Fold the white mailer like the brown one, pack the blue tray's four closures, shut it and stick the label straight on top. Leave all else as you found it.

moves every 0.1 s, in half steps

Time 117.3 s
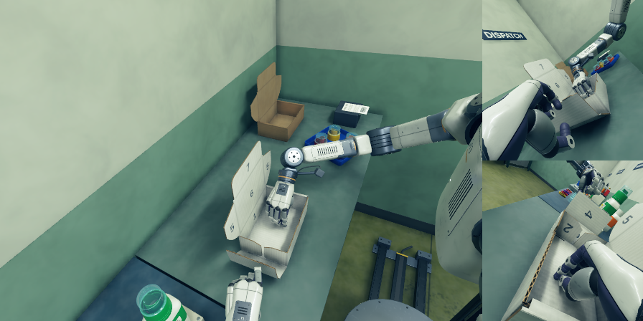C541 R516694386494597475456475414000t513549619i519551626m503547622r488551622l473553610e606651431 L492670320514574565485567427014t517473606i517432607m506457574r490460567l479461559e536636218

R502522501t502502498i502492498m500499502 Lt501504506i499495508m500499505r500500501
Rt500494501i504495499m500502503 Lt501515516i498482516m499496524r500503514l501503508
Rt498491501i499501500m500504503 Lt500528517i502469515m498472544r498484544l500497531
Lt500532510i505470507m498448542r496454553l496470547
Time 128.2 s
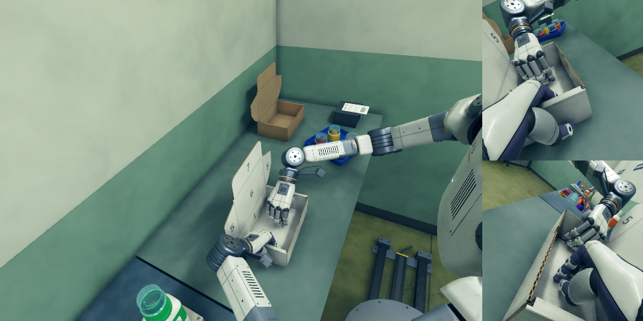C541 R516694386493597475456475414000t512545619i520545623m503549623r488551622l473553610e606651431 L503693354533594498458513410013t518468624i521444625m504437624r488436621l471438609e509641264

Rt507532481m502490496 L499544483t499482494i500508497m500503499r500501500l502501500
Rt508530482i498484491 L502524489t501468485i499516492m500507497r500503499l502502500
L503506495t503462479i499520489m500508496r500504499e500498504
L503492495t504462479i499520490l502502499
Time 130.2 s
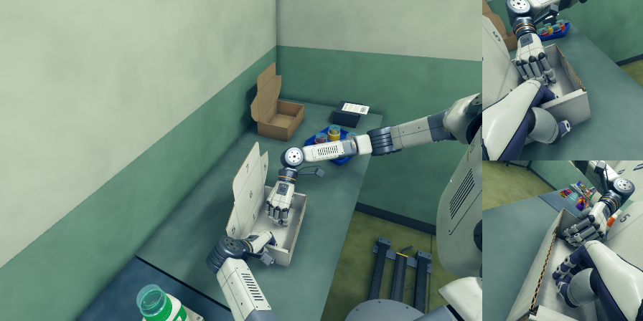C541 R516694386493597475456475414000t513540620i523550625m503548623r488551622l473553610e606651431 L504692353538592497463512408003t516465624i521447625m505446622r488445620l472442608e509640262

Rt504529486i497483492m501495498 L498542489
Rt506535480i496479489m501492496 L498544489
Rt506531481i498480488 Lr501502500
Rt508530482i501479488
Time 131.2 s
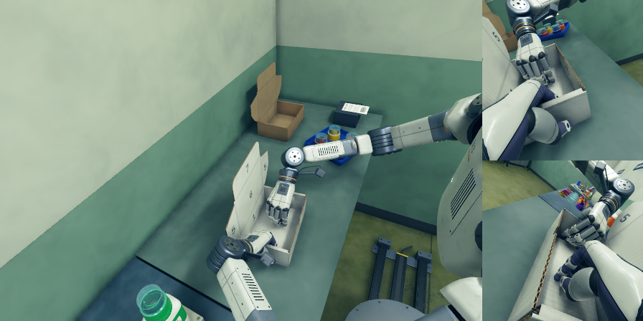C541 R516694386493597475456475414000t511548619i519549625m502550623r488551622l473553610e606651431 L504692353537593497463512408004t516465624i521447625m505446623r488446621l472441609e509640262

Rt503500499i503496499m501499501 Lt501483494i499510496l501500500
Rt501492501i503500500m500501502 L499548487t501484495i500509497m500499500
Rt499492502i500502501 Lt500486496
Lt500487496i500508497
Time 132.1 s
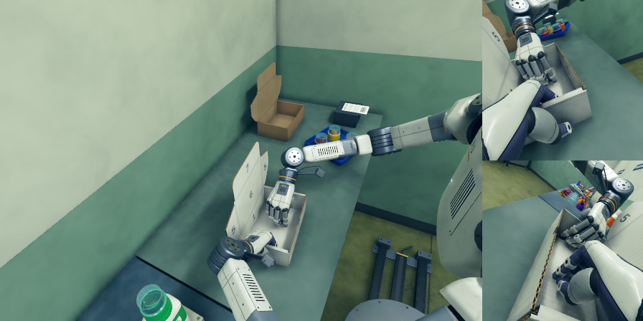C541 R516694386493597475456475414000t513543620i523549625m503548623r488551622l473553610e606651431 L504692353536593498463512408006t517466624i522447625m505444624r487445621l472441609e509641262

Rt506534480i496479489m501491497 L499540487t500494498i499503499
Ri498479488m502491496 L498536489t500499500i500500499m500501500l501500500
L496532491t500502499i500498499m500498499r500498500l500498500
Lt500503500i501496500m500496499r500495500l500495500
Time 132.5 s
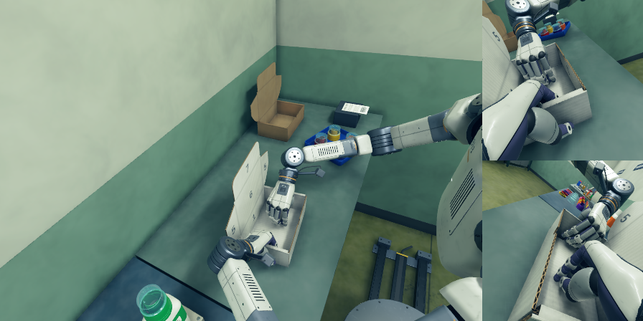C541 R516694386494597475456475414000t512549619i520547624m502549623r488551622l473553610e606651431 L504692353536593498463512408009t517469625i521446625m505444624r487445621l472441609e509641262

Rt508529481 Lt500509499i501484500m500489500r500490500l501491500
R494504501500500500500t508529482 L493504500500500500500t499520499i500479500m500483501r500478501l500484501
Rt508529481 Lt499516500i499481500m500484502
Rt507528481i499481490 Lt499508500m500489501l501488500
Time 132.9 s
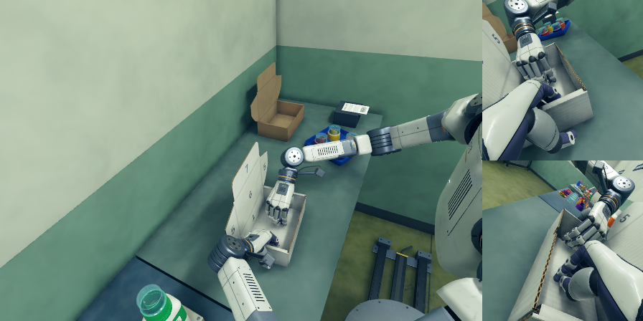C541 R515694386493597475456475414000t512549619i520547624m502549623r488551622l473553610e606651431 L503692353534594499462512408044t516485624i522426625m504427625r487425622l471426610e509641261

Rt507527480i500481490
R500506500m502490496 Lt499498500l501496499
R500510500499500497500t505522484i501484492m502492497 L501508498497500493500
R504518500500500496500t504515489i502489496m502494498 L503514495494498487500
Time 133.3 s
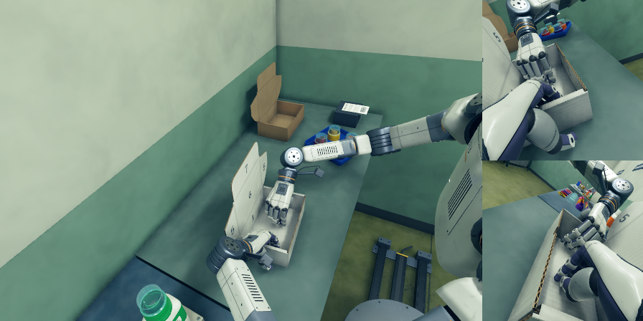C541 R515694386493597475456475414000t511549619i519547624m502550624r488551622l473553610e606651431 L503692353537593498463513408048t515485624i521422625m504422625r487422621l472419609e509641261

R507526500500498493500t503508494i504493498m502496500 L507514493493496481500
Rt501500498i503499500m501498501 L508506491
R507522500t498489503i500507502m501501502 L508494491497498493500
R506506502t498487504i500507502 L507468493502498501500
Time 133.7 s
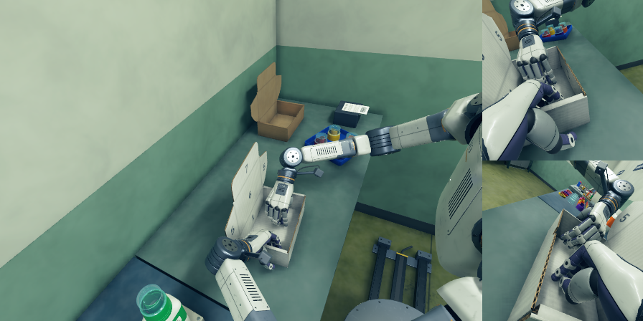C541 R515694386494597475457475414000t514549616i524546624m503549623r488551622l473553610e605651431 L505691353542591497465513407048t515485624i521422625m504422625r487422621l472419609e510641261

R506482502t497489504 L506440499507498507500
R503446499500498496500i501505502 L505420503510498514500
R498412499500496500500t497490503i502506502 L505420503510498514500e489468469
R497400501500494500500 L504434500509498513500
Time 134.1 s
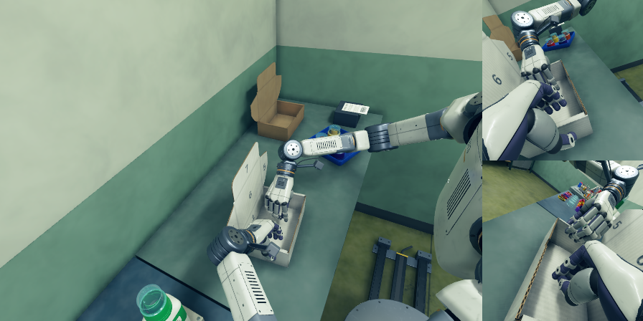C541 R516684386496597475457476413000t514544618i525551626m503549625r488551622l473553610e604648434 L506676353535594503466516407048t515485624i521422625m504422625r487422621l472419609e508636255

R501400510502496501500i500501500 L502448494507500512500
R510412533508498505500t501509497i498493497m500497498 L492462476504500512500
R520430558515498510500t501494502i498500500m500501500 L483466456505500515500
R529456578521500516500t501493504e543460544 L479460437506500520500
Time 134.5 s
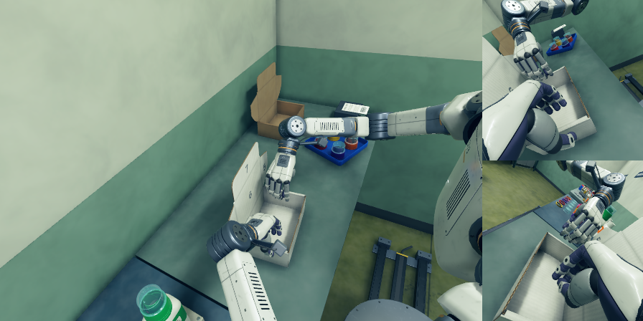C541 R517666392493598481460480411000t512541619i524549625m503550625r488551622l473553610e605640440 L504667348525597507464516408048t515485624i521422625m504422625r487422621l472419609e508631248

R533478590524502518500t500492504i499503501 L477456428507500523500
R536488596524502518500t501498502i499500500 L478460434506502520500
R537492595524502518500t501502501i499499500 L483470449505502515500
R537494595524502518500t502502501m501500500 L487480465502500511500
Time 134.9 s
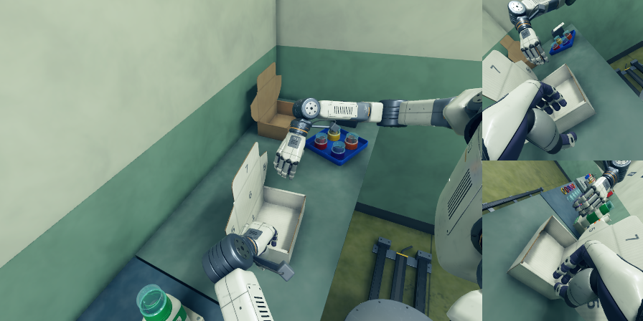C541 R524662413480598499461491408002t513534623i523552626m503551625r488551622l473553610e619633449 L499658335511599512462515409048t515485624i521422625m504422625r487422621l472419609e511623234

R541496592522504514500t501502500 L492488479500500507500
R553496588519510512500t501503500i499500500
R566500578513516509500t501503500
R578502567508522505500
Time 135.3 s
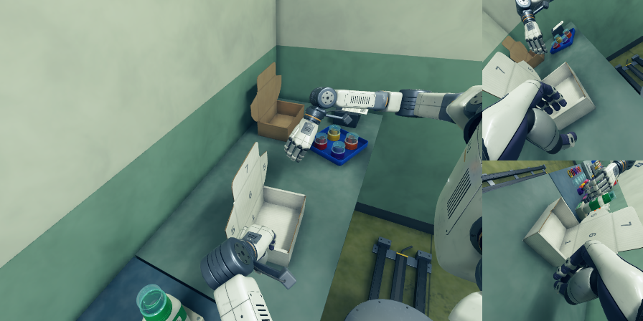C541 R535661432471595514455499411000t514537623i521550626m504551625r488551622l473553610e637628453 L498657332507599512461514409048t515485624i521422625m504422625r487422621l472419609e512621231

R584504558503526502500t501503501m500499500
R587504553500526500500t501503501
R590506553500528500500t501504501
R591506551500528500500t501505498i499497498m500499499
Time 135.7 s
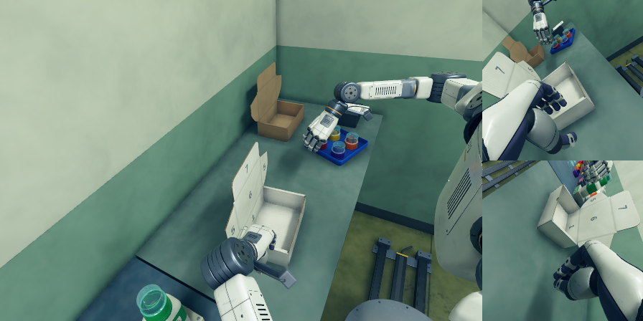C541 R554662444473594521439500421000t515540625i521551626m504550625r488551622l473553610e660614454 L498657332507599512461514409048t515485624i521422625m504422625r487422621l472419609e512621231

R590506553500528500500t502520492i499489495m500495497
R587506553500526500500t504531483i498482491m501492495
R585508557500526500500t504525488i498485493m501494497e540370478
R578516567501522498500t503515494i498490496m500496499e526410478
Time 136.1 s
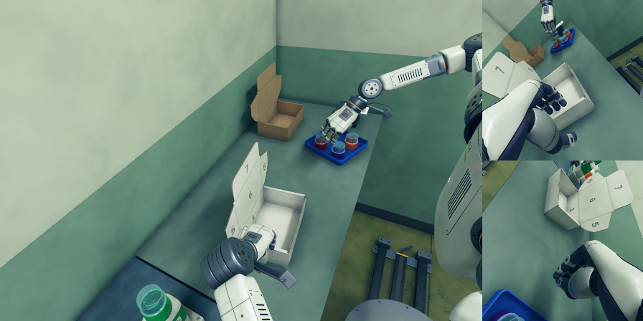C541 R573663455478594525424500435000t515546622i524550625m505549624r488551622l473553610e674585450 L498657332508599512461514409048t515485624i521422625m504422625r487422621l472419609e512621231

R565522573500516500500t501504498i497496499m499498500 L500500500
R548526566t500496501i497501501m499500500
R530524557
R517520540t501498500
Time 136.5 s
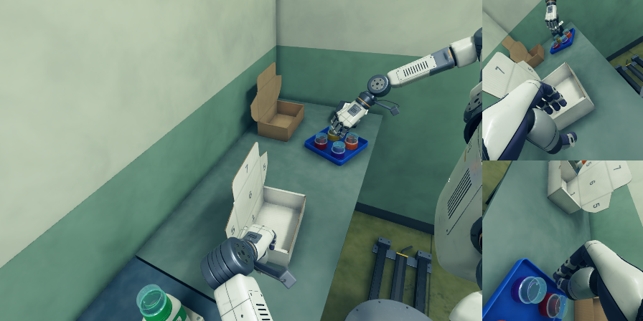C541 R583668469480594527420500440000t513543623i522550626m504550625r488551622l473553610e676581448 L498657332507599512461514409048t515485624i521422625m504422625r487422621l472419609e512621231

R510512525
R505504510
hold
Ri500501500
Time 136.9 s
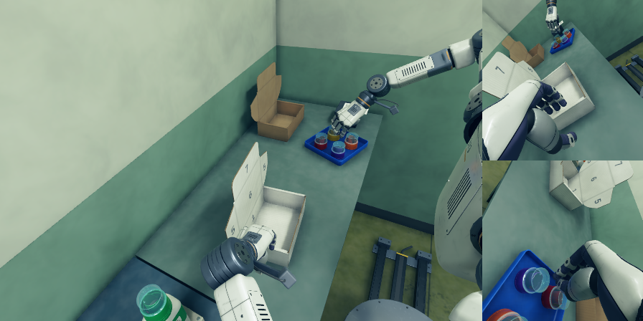C541 R585669472480594527420500440000t513542622i522549625m504550625r488551622l473553610e676582448 L498657332507599512461514409048t515485624i521422625m504422625r487422621l472419609e512621231

Rt501500500
Ri500501500
hold
Rt501500499 L501500498
hold
Rm500499500 L501500498
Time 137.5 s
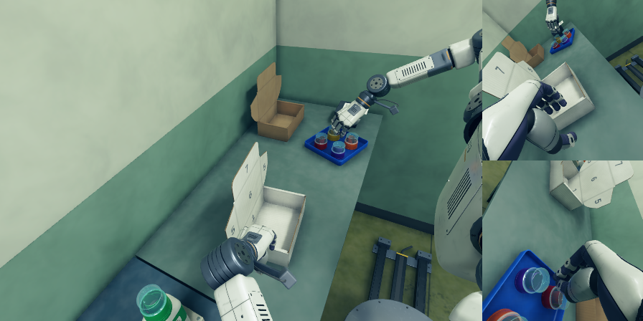C541 R585669472480594527420500440000t513541622i522548625m504550625r488551622l473553610e676582448 L498657332507599512461514409048t515485624i521422625m504422625r487422621l472419609e513621231

Rt501501500i501503501
Rt501501500
hold
Rt501498501i502507502m500501500
Rt500488503i503523504m500512503r501495495l501498499
Rt498467504i504540503m499531505r503485479l506489490
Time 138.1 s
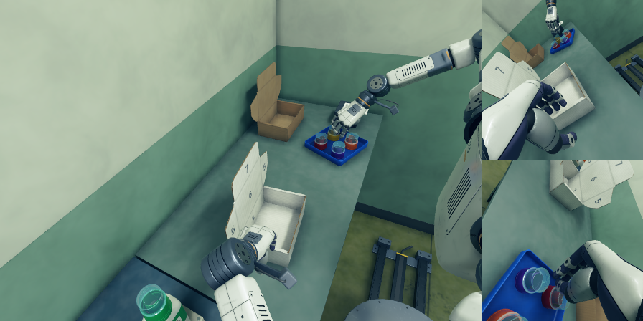C541 R585669472480594527420500440001t513538623i524555627m504553626r488549620l473553609e676582448 L498657332507599512461514409048t515485624i521422625m504422625r487422621l472419609e513621231

Rt500457501i502547498m502546501r503485458l509482471
Rt501459497i501534496m503542497r501494457l506488458
Rt502475496i498517497m503525496r499505470l500499465
Ri499513496m501512497r499505487l499503482
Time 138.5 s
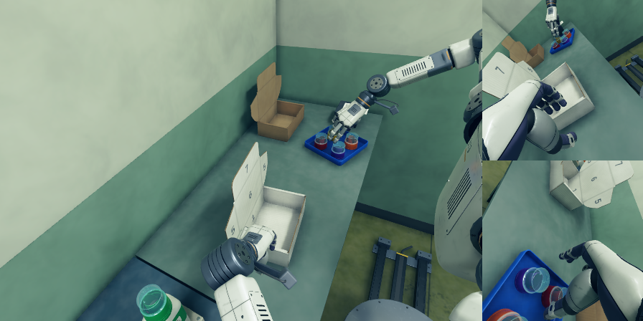C541 R585669472480594527420500440094t513491624i525597627m506602626r490537571l480536567e676582448 L498657332507599512461514409048t515485624i521422625m504422625r487422621l472419609e513621231

Rt501496499
Rl500500498
Rt501500500r500501499
Ri500504499l500500498
hold
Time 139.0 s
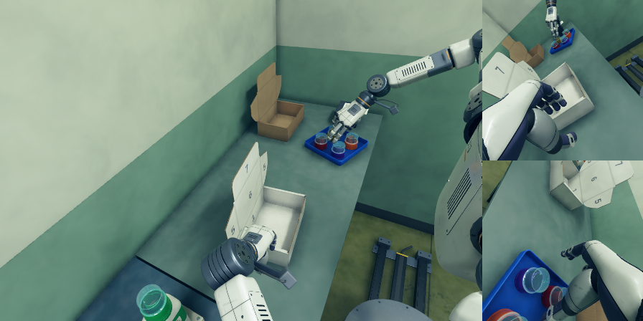C541 R585669472480594527420500440096t515487623i524603625m506607625r490540566l479538561e676582448 L498657332507599512461514409048t515485624i521422625m504422625r487422621l472419609e513621231

Rl500501499
hold
R502512501t500518502i499486501m500488500l500501499
R506536502i499485501
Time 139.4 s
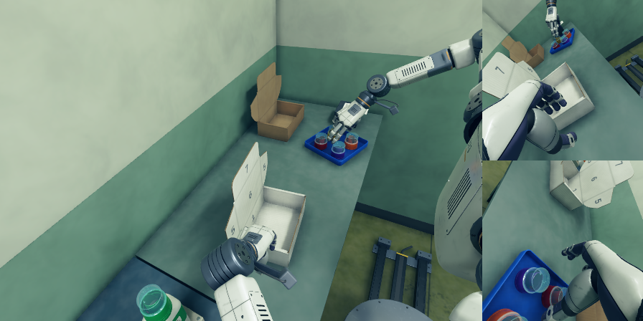C541 R585670472480594527420500440096t515491623i524602625m506604625r490540566l479539560e676582448 L498657332507599512461514409048t515485624i521422625m504422625r487422621l472419609e513621231

R506556502t500515501i500487500m500488500
R502564501t500511500i500489500m500488500
R500558500t500512500i500488500m500488500
R500546500t500513500i500488500m500488500
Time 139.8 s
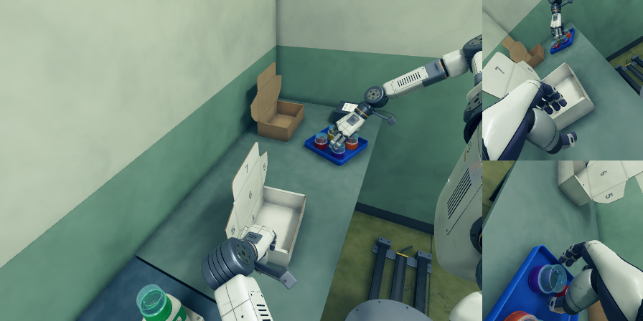C541 R586682472480594527420500440059t515511625i523583625m506587625r490540566l478539560e674589450 L498657332507599512461514409048t515485624i521422625m504422625r487422621l472419609e513621231

R500528500t500509500i500490500m500488500
R501518498t500502500i500495500m500494500
R500510500t501497500i500501500m500499500
R502508501t501503499i500499499r500500499
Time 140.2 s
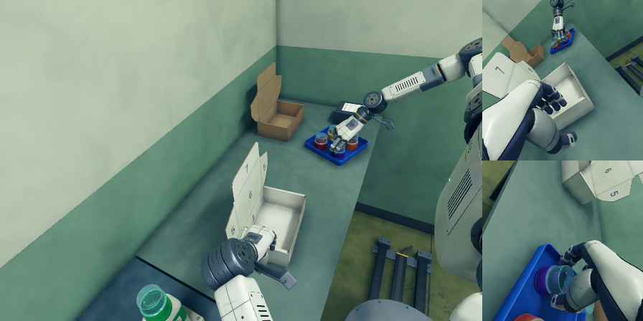C541 R585686472480594527420500440048t514515625i524577626m506578625r490540566l478539560e673592451 L498657332507599512461514409048t515485624i521422625m504422625r487422621l472419609e513621231

Rt501509498i500496499m500498499r500500497l501500498
Rt501513498i500494499m500495499
Rt501511499r500500497l501500497
Rt501511499i499493500m500494499r500500497
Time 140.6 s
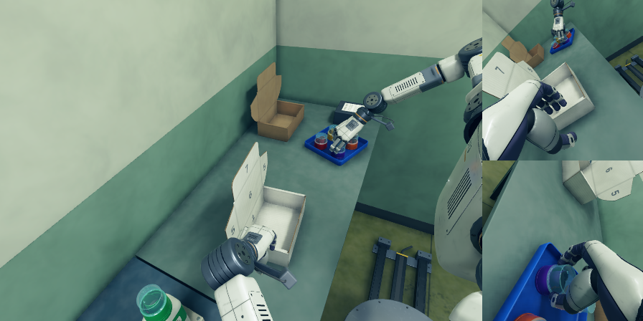C541 R586687472480594527420500440046t515517624i524577625m506578625r490540563l479539557e673592451 L498657332507599512461514409048t515485624i521422625m504422625r487422621l472419609e513621231

Rr500500497l501500498
Rr500500497l500500498
Rr500500497l500500498
hold
Rt500511499r500501498l500501498
hold
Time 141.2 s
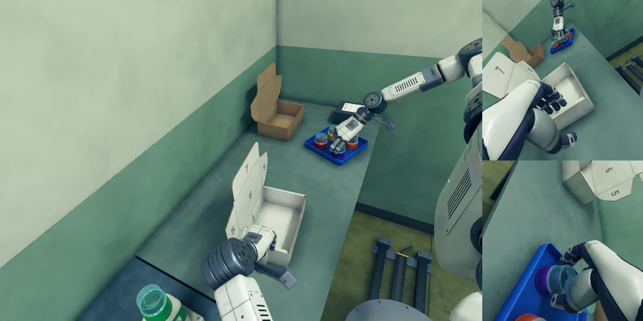C541 R586687472480594527420500440046t515516624i524577626m506578625r490540559l479540554e673592451 L498657332507599512461514409048t515485624i521422625m504422625r487422621l472419609e513621231

hold
Rr500501498l500501498
R500494500
R500482500
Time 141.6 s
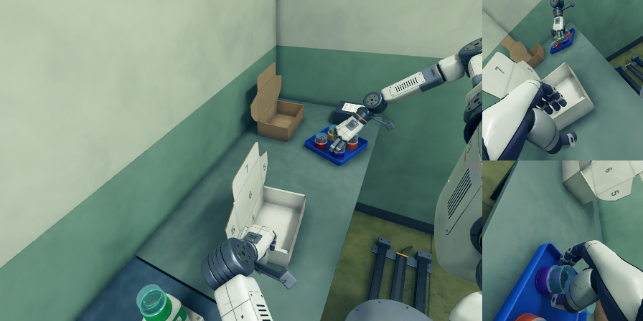C541 R586686472480594527420500440046t514516624i524577626m506578625r490541556l478541551e673592451 L498657332507599512461514409048t515485624i521422625m504422625r487422621l472419609e513621231

R500460500t501512498r499502499
R500438500
R497418498
R495402497
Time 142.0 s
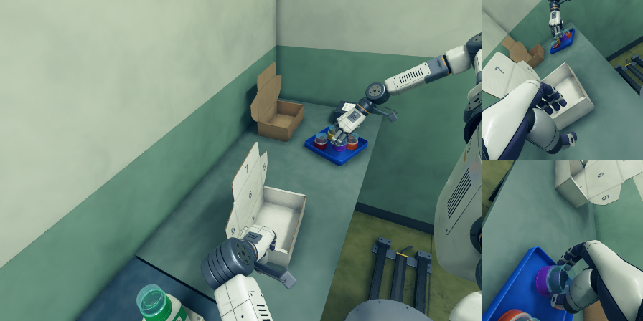C541 R586674472480594527420500440046t515516624i524577626m506578625r490543556l478541551e676584449 L498657332507599512461514409048t515485624i521422625m504422625r487422621l472419609e513621231

R482406484500496500500
R457426463500490500500
R436454445498484499500
R425482435498480499500
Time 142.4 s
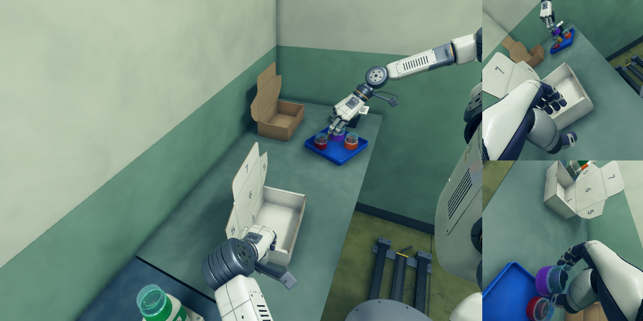C541 R578658465478594526424500435046t515516624i524577626m506578625r490543556l478541551e676581448 L498657332507599512461514409048t515485624i521422625m504422625r487422621l472419609e513621231

R420496432500480500500
R418500431500480500500
R419498429499480502500
R419498429499480502500
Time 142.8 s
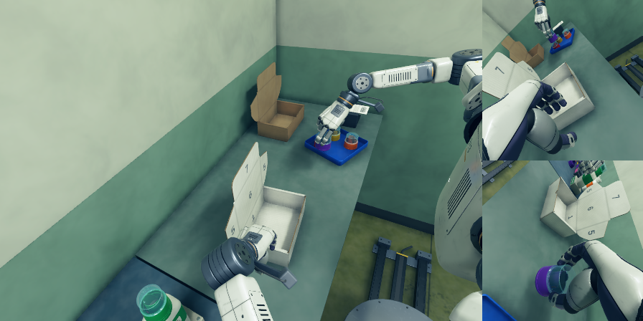C541 R560658450475594522435500424046t515516624i524577626m506578625r490543556l478541551e666603453 L498657332507599512461514409048t515485624i521422625m504422625r487422621l472419609e513621231

R421500431500480500500
R419500429500478500500
R419500429500478500500
R419498429502480501500
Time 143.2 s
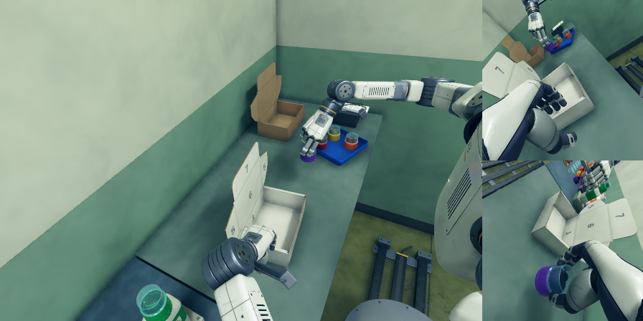C541 R543658436472594518447500415046t515516624i524577626m506578625r490543556l478541551e647622454 L498657332507599512461514409048t515485624i521422625m504422625r487422621l472419609e513621231

R419500427502480501500
R423500427500482500500
R427502425499486502500
R430506420499492502500
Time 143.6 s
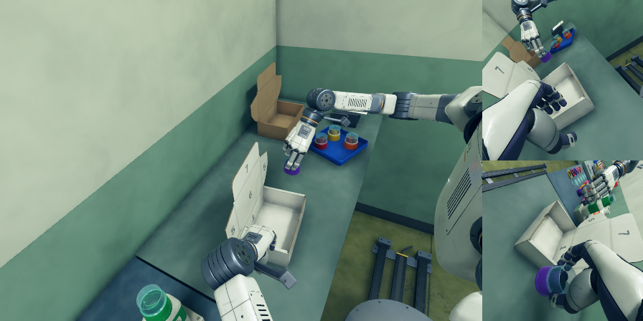C541 R527658420470594514458500409046t515516624i524577626m506578625r490543556l478541551e626631451 L498657332507599512461514409048t515485624i521422625m504422625r487422621l472419609e513621231

R435508416500496500500
R437508412
R441510410
R443510411
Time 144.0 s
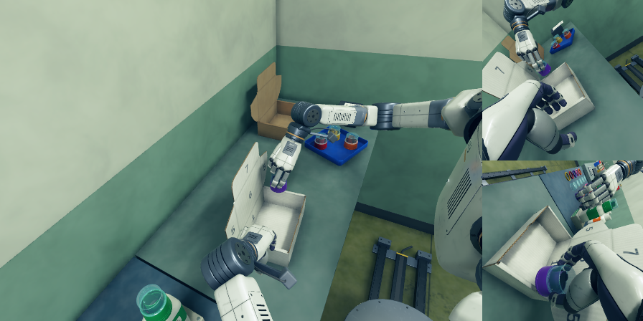C541 R513660402470594514460501408046t515516624i524577626m506578625r490543556l478541551e608636444 L498657332507599512461514409048t515485624i521422625m504422625r487422621l472419609e513621231

R441510410
R439510409
R446510418
R453508432
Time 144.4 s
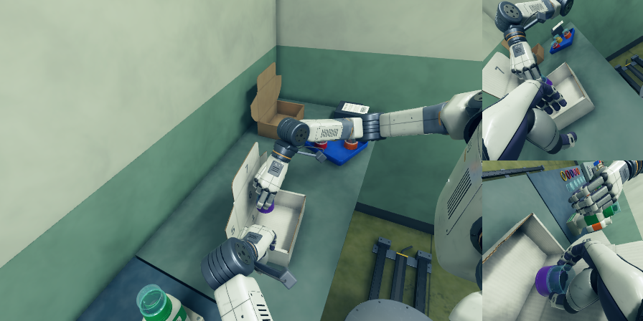C541 R501662384470594514460500408046t515516624i524577626m506578625r490543556l478541551e592638434 L498657332507599512461514409048t515485624i521422625m504422625r487422621l472419609e513621231

R466506450
R477504466
R489502481
R495500492
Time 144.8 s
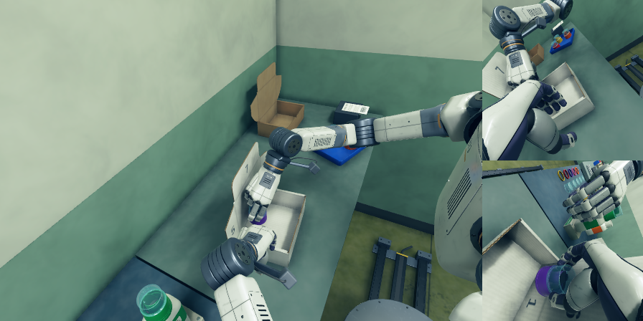C541 R495663375470594514460501408046t515516624i524577626m506578625r490543556l478541551e586639429 L498657332507599512461514409048t515485624i521422625m504422625r487422621l472419609e513621231

hold
hold
hold
hold
R499522497500498500500
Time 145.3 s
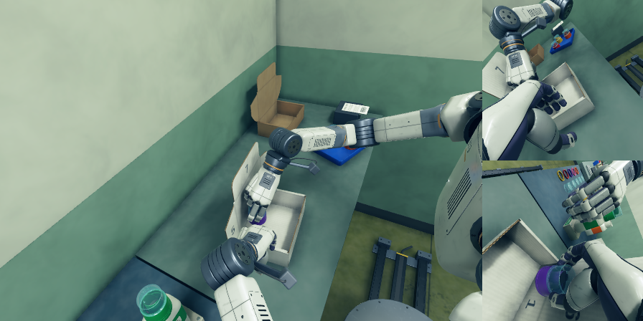C541 R495663375469594514460500408046t515516624i524577626m506578625r490543556l478541551e586639429 L498657332507599512461514409048t515485624i521422625m504422625r487422621l472419609e513621231

R498548496
R498574496500498500500
R498586499
R501580498
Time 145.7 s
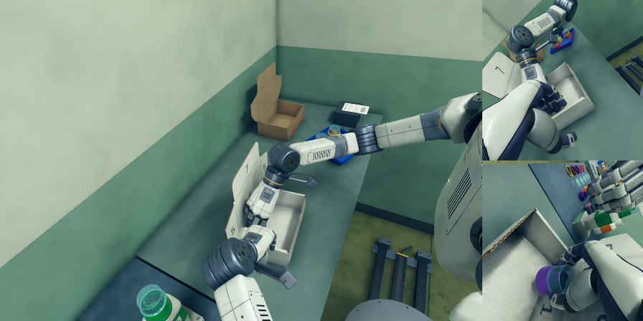C541 R495679375469594513461500408046t515516624i524577626m506578625r490543556l478541551e588644426 L498657332507599512461514409048t515485624i521422625m504422625r487422621l472419609e513621231

R500562500
R500542500
R500524500
R500510500
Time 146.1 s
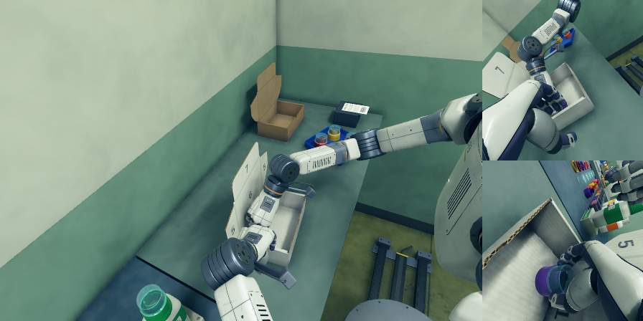C541 R495687374469594513461500408046t515516624i524577626m506578625r490543556l478541551e590647424 L498657332507599512461514409048t515485624i521422625m504422625r487422621l472419609e513621231

hold
hold
R502498501t500508499i500495499m500496499
R502496501t500503500i500498500m500499500
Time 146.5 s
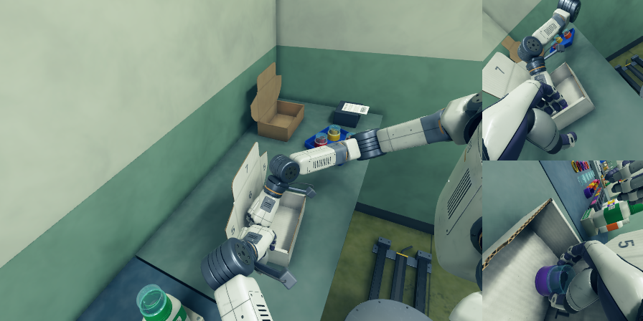C541 R495687375469594513461500408046t514516624i524577625m506578625r490543556l478541551e590647424 L498657332507599512461514409048t515485624i521422625m504422625r487422621l472419609e513621231

R500492500t500499500i500501500m500501500
R498484499t500497500i500504500m500503500
R498468499t500495500i500505500m500505500
R500450500t500484500i500517500m500516500r500498504l500500503
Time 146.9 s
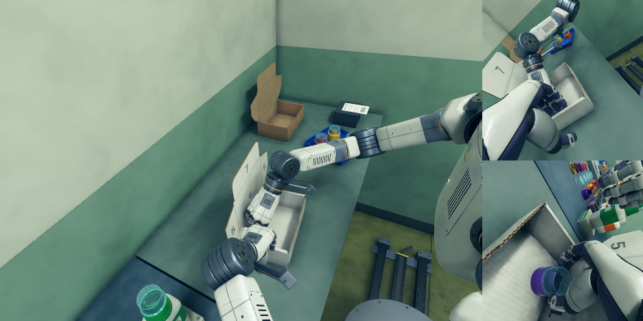C541 R495682375469594513461500408055t514512624i524582626m506582625r490543556l478541551e590646425 L498657332507599512461514409048t515485624i521422625m504422625r487422621l472419609e513621231

R504426505t501484500i500517500m500515500r500499504l500499503
R509408513i500512500r500498507l501498506
R524416537l501499503
R542442565t500499500r500500504l500500503
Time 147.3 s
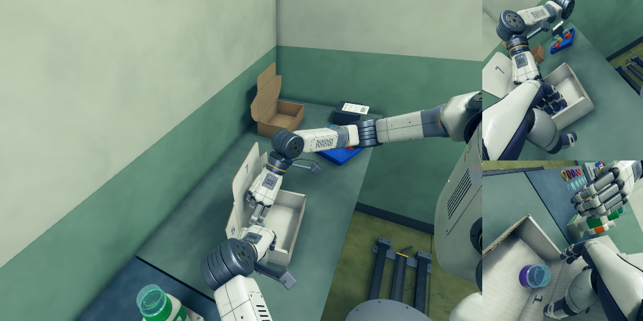C541 R498665380469594513461500408084t515497624i524597626m506596625r490540563l478540556e589640430 L498657332508599512461514409048t515485624i521422625m504422625r487422621l472419609e513621231

R555466585r500500502l500500502
R560486593i500499499r500500502
R561496594
R560496593r500500502l501500501
